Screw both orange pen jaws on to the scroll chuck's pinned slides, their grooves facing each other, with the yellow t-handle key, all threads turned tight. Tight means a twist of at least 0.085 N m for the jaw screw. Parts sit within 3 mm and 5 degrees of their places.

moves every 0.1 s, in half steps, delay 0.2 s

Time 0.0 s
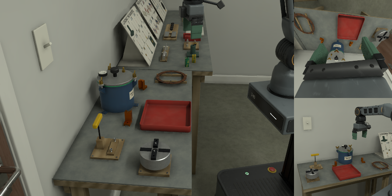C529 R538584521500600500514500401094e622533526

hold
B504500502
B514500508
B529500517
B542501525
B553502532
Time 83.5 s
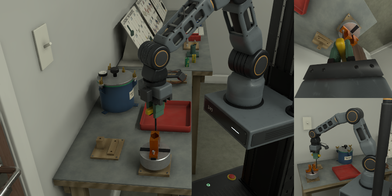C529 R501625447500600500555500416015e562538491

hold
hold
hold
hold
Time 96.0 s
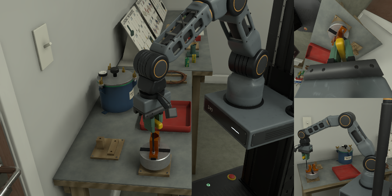C529 R498624427500600500405500469015e557544480

R497500501500624500500
R499498502499614502500
R499492502499568502500
R500486500500510500500
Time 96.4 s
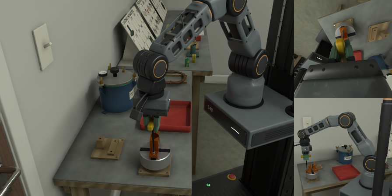C529 R498624427500600500409500542015e556545480

R500488500502448501500
R501496498500404500500
R501500498501384498500
R502500501501380498500
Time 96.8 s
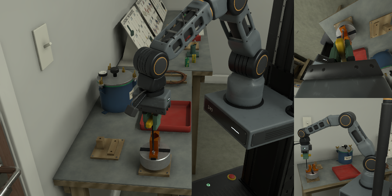C529 R498622427499600500400499508015e557544480

R502500501500378500500
R502500501500378500500
R501500503501378498500
R501500503501376498500
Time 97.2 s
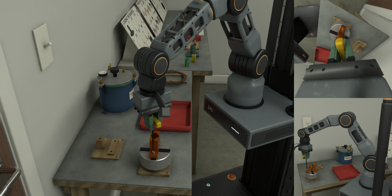C529 R499622427499600500423499437015e557544480

R499498502500378500500
R499498502500378500500
R499500502500378500500
R499500502501378498500
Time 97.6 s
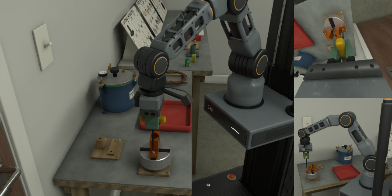C529 R499622427500600500500500400015e557544481

R500500500500376500500
R500500500500376500500
R499500502500376500500
R499500502502378501500
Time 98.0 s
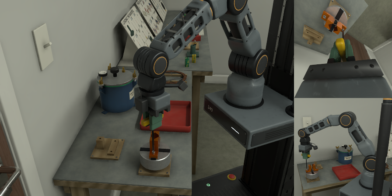C529 R499622427500600500577500437015e557544481

R497500501502378501500
R498500499500376500500
R498500499501378498500
R500500500501378498500
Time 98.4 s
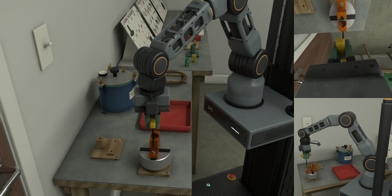C529 R498622427500600500598500520015e557544481

R500498500500378500500
R498498499500376500500
R498500499500378500500
R499504497500386500500
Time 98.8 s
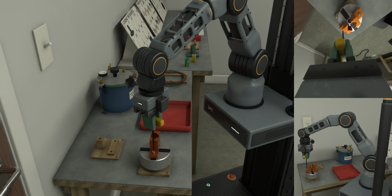C529 R498622427500600500537500593015e557544480

R500506500500428500500
R500506500500472500500
R500506500
R500506500
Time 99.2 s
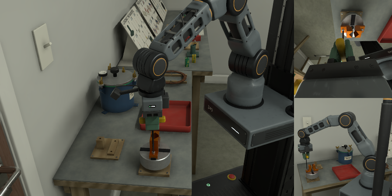C529 R498623427500600500495500600015e556545480

R500504500500500500500
hold
hold
R500498500500548500500
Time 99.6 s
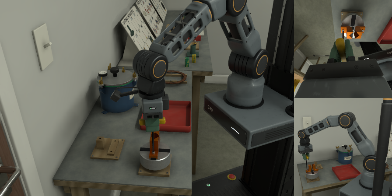C529 R498624427500600500495500600015e556545480

R501498503500598500500
R501500503499622502500
R501500503500622500500
R502500501500622500500
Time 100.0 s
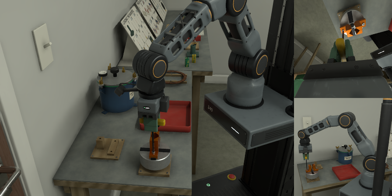C529 R498624427500600500548500588015e556545480

R502500501500624500500
R502500501500624500500
R502500501500624500500
R500498500500624500500
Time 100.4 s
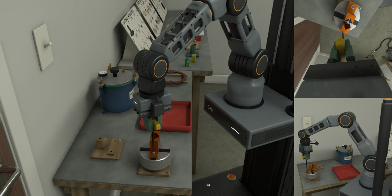C529 R498624427500600500598500518015e557544480

R502498501500624500500
R500498500500624500500
R502498501500624500500
R501498498500624500500
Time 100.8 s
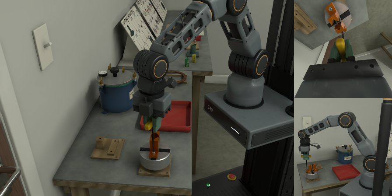C529 R498624427500600500576500435015e557544480

R501498498499624502500
R501498498500624500500
R500498500499622502500
R500498500499624502500
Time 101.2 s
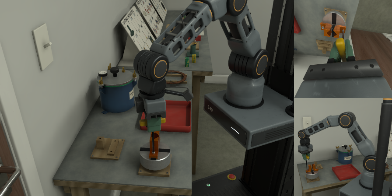C529 R499624427500600500498500400015e557545480

R500498500499624502500
R498498499500624500500
R498498499500624500500
R498498499500624500500
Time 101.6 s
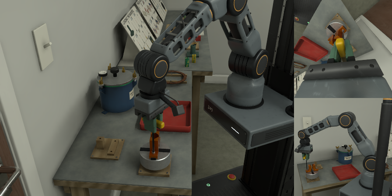C529 R498624427500600500421500439015e557545480

R500498500499624502500
R500498500499624502500
R499498502500614500500
R498492499500568500500
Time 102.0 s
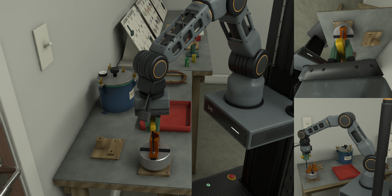C529 R498624427500600500403500523015e557545480

R500486500500512500500
R502486501500448500500
R502496501500404500500
R500500500500384500500
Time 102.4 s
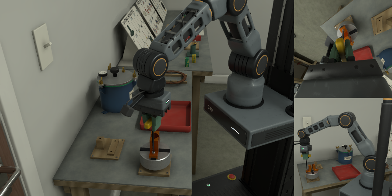C529 R498622427500600500404500528015e557544480

R502500501500380500500
R502500501500378500500
R502500501500378500500
R500500500501378498500
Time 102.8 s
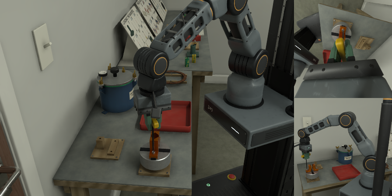C529 R498622427500600500411500455015e557544480

R500500500501378498500
R501502503500378500500
R501500503500376500500
R499498502500376500500
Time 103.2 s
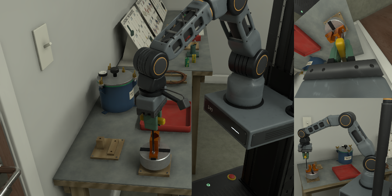C529 R499622427500600500478500402015e557544480

R499500502500378500500
R499500502500378500500
R499500502502378501500
R497500501502376501500
